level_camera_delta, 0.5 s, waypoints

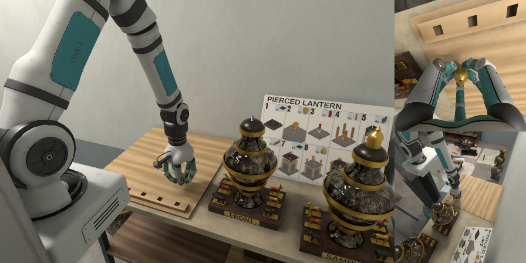R -84 583 729, 0 100 0, 1 0 100, 22, tips 0 -17 147, 18 -5 146, 12 17 146, -12 16 147, -17 -6 147. Base. Camera 641, -2 48 88, 100 5 0

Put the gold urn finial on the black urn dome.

R560381485500433504485t500513493i485505492m491486491r510486491l515505492 B500500500
